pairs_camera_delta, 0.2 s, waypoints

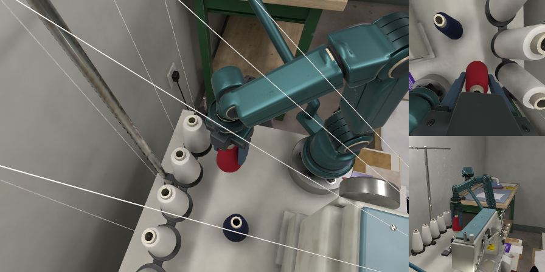R 56 37 570, 9 47 88, -82 -47 33, 52. Camera 1424, -9 -46 -89

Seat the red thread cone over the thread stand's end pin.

position x=-6 y=-60 z=-30 rotation rx=-0.1 ry=-3.0 rz=-5.8 grip=-10
